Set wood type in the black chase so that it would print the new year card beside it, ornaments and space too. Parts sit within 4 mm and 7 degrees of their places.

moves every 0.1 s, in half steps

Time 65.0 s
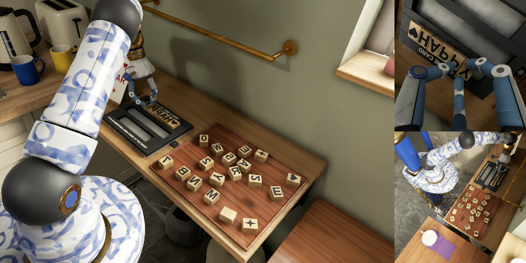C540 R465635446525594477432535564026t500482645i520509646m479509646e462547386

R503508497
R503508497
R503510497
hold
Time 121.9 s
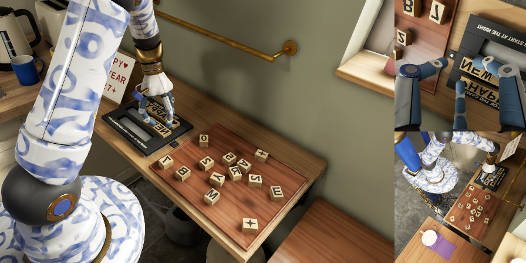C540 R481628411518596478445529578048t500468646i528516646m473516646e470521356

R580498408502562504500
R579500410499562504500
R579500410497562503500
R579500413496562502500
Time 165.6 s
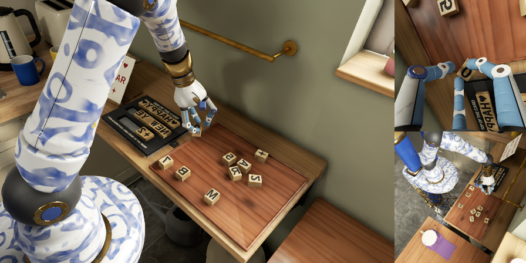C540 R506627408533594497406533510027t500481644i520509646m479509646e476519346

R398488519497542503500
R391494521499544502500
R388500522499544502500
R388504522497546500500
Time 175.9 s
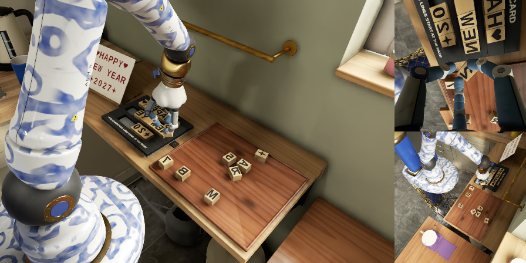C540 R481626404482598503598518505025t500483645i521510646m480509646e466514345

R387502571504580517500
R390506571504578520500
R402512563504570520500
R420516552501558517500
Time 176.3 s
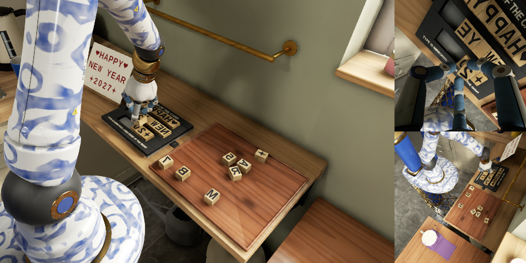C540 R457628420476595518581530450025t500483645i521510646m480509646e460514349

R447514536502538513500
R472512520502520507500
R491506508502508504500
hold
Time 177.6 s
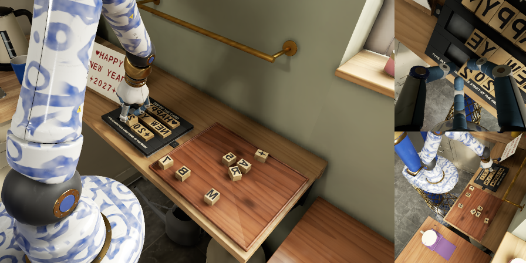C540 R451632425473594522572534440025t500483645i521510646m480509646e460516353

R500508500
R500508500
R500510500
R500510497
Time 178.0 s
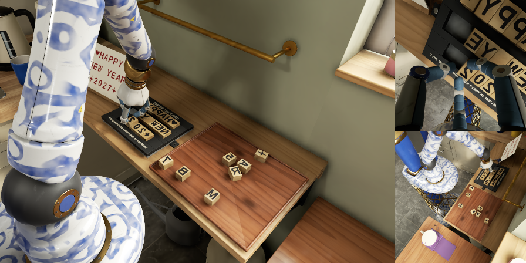C540 R451634425473594522572534440025t500483645i521510646m480509646e461517355

R501510498
R503508497
R501508498
R501508498
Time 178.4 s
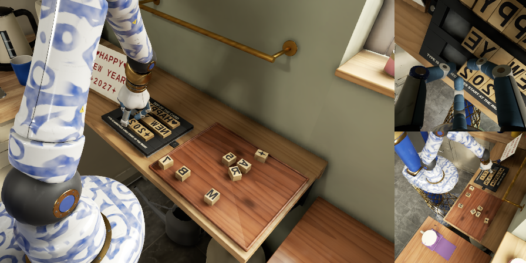C540 R451636424473594522572534440025t500483645i521510646m480509646e462518355

R501506498
hold
hold
hold
hold
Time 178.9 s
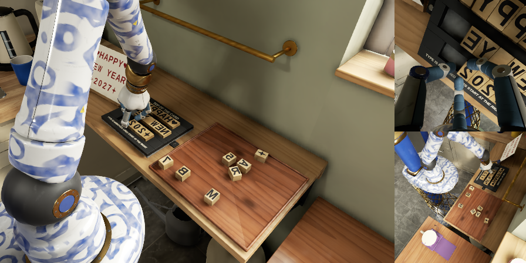C540 R451637424473594522572534440025t500483645i521509646m480509646e462518356

Rt500499500i494499498m506500498
R500498500t500494501i498502499m502502499
R500496500t500489502i503504501m497505501
R500494500t500489502i505505501m495506501
R500490500t500493501i505504501m495505501
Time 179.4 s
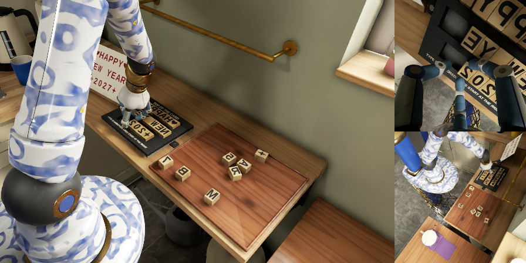C540 R451636424473594522572534440036t500473646i523513646m478513647e462518355

R500484500t500498500i502502500m497502500
R500476500t500497500i503502500m496502500
R506470500498504499500t500497500
R524470491498512499500
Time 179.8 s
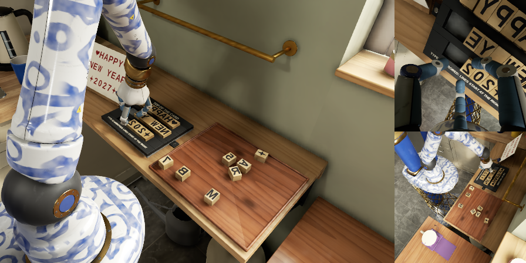C540 R452632424474594522571534439046t500469647i526515647m473516647e460516353

R546472481497520497500
R574482467494532498500
R598490458493544496500
R610496453493552496500
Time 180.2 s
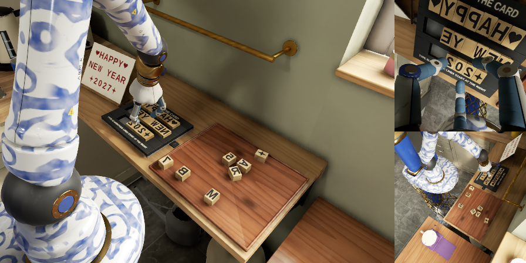C540 R466628418481595524557531424048t500468647i527516647m472516647e459513346

R616498450493554496500
R620500448494556495500
R620502448495556496500
R620502448498556496500
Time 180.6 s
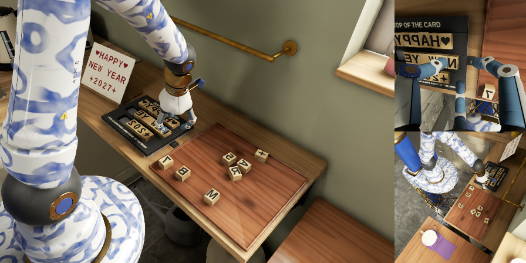C540 R491628407493596526523527406048t500468647i527516647m472516647e461512342

R621500447500554494500
R620500445501554496500
R618500444503556497500
R620504445505556497500
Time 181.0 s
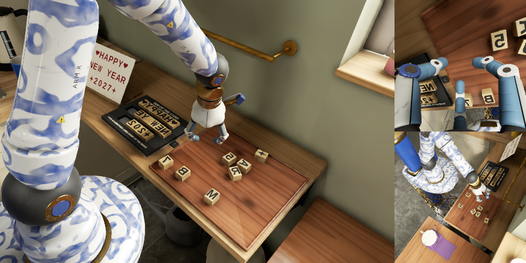C540 R513628398503596527490528404048t500468647i527516647m472516647e466513341

R617508446507554495500
R604516451505548497500e544516499
R588518457507540498500e542516497
R559516472505526497500e531514498
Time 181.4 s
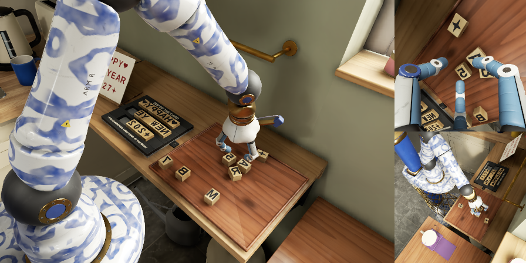C540 R538630386516595529454533417048t500468647i527516647m472516647e475516341

R530512484503514497500e516508500
R510506495
hold
R500500500500500500500
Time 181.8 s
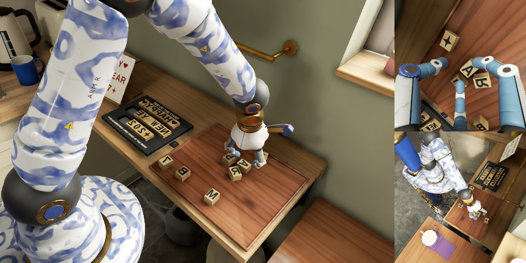C540 R542632384519594529450534421048t500468647i527516647m472516647e477517341

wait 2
R500500503498500496500
R500502503495500493500
R502502504495500493500
R502502504495500493500
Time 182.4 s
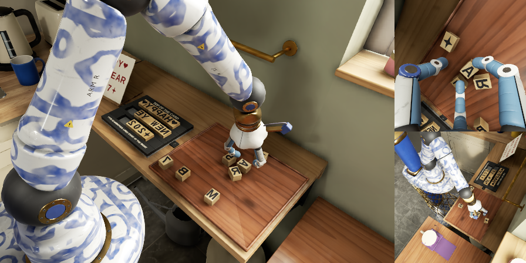C540 R543632384522594527451534420048t500468647i527516647m472516647e476517342

R502502504495500490500
R500502503495500490500
R500506503
R500510500498500499500
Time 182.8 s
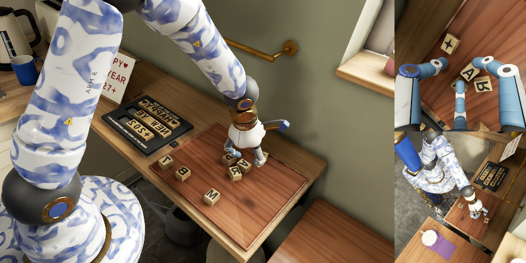C540 R543633385527593524452534419048t500468647i527516647m472516647e474517344

R500510500
R500508500
R500508500
R500508500
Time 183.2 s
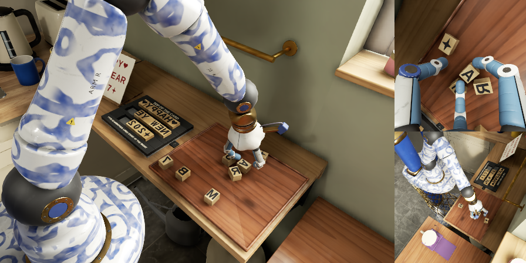C540 R543635385527593524452534419048t500468647i527516647m472516647e475518345

R500506500
R500506500
hold
hold
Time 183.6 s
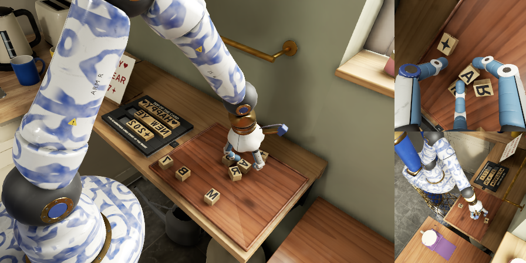C540 R543636385527593524452534419048t500468647i527516647m472516647e476519345

hold
hold
R504500495
R507500492
R508500494
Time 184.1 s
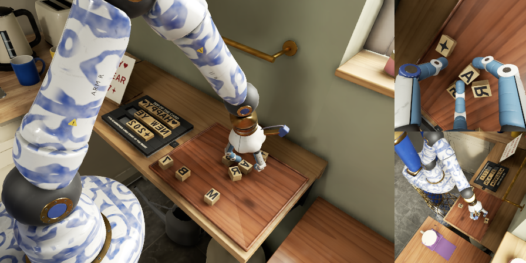C540 R544636384527593524452534419048t500468647i527516647m472516647e477519345

R508498494
R504494495
R500488497500502500500
R497484497503512505500
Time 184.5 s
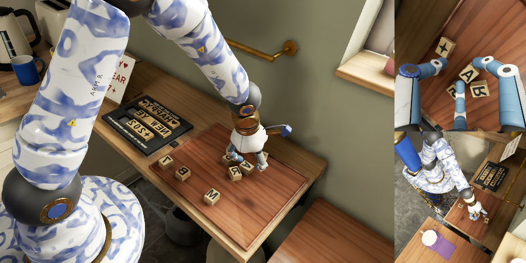C540 R544635383527593524451534420048t500468647i527516647m472516647e476518344

R497482497508522509500
R497484495509524511500
R497488495508520509500
R497496497505512507500
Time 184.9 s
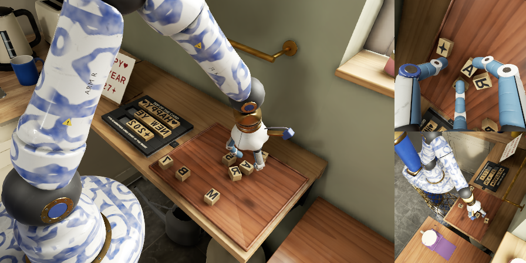C540 R544632382524594525437535430048t500468647i527516647m472516647e475517343

hold
R500500500
hold
R500500500
R502508501500498500500
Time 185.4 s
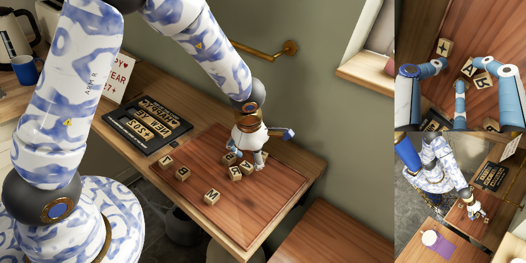C540 R544632382523594525437534431048t500468647i527516647m472516647e475517343

R502514501
R502520501500498500500
R500522500
R497518500
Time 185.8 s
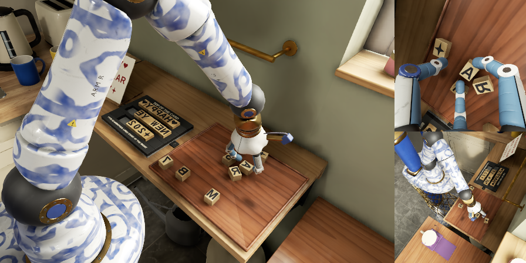C540 R544636383523594526437534430048t500468647i527516647m472516647e477519344

Rt500503500i497498500m503498500
Rt500509500i493496500m508496500
Rt500507500i495497500m506497500
R500500497t500504499i494497498m506497498
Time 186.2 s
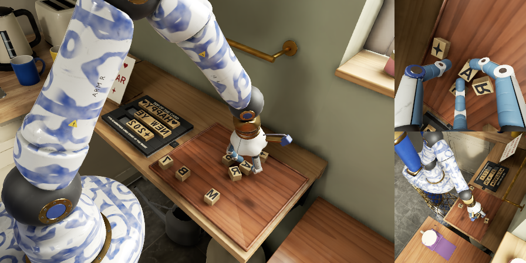C540 R544637383523594526437534430035t500475647i522513647m478513647e478519344

Rt500502500i498499500m502499500
R497500497t500505500i496498500m504497500
hold
R498498499t500501500i498499500m502499500
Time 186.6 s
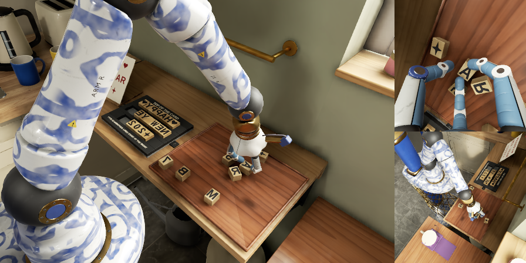C540 R543637382523594526437535430028t500480646i521511647m480510647e478519344

R500494500t500503498i493497497m507497497
R500482500t500504498i492496497m508497497
R500472500
R500466500m508498497
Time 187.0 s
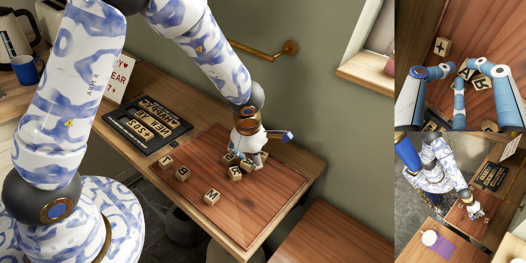C540 R543633382523594526437535430025t500483645i520508646m480509647e476517343

R502468501
R502480501i492499497
R500492500m508498497
hold
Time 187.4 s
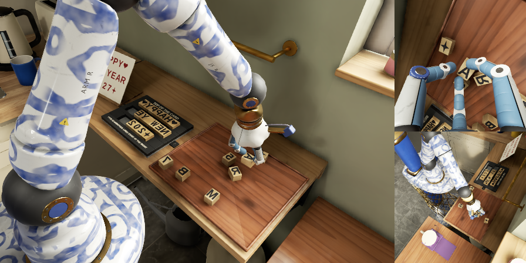C540 R543629382523594526437535430024t500484645i520508646m480509647e473516342

hold
R493496505499496502500
R481492513497490500500
R454488531496478502500
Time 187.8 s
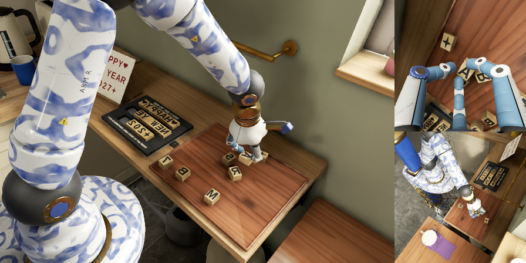C540 R541628384522594525441533427024t500484645i520508646m480509647e472516343

R428486549493466502500
R408484566492456503500
R393488574492448503500
R387494577493446505500
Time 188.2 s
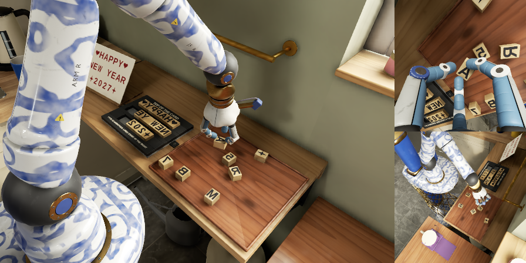C540 R520626398511596525468528410024t500484645i520508646m480509647e465513343

R385498577495444503500
R386500575496444505500
R386500575499444504500
R387500574500446506500
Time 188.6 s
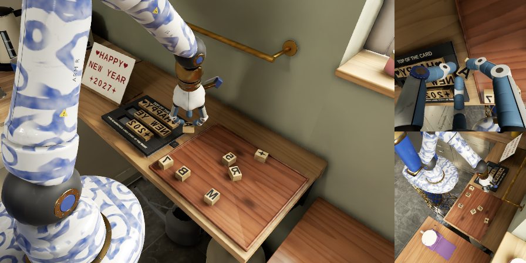C540 R496626413499597525505525403024t500484645i520508646m480509647e460513347

R386500573503446505500
R386500573503446505500e499510526
R386498573506444505500
R387502571508444507500
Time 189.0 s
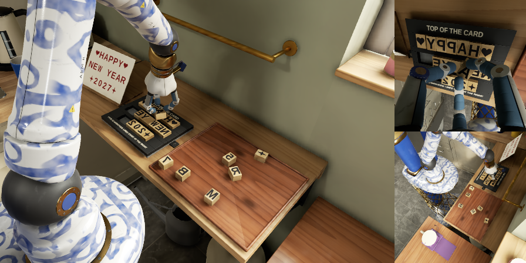C540 R472626429487596524541527413024t500484645i520508646m480509647e458515352

R388508570509446505500
R399514563509452505500
R417516552509460505500
R448514535509476505500
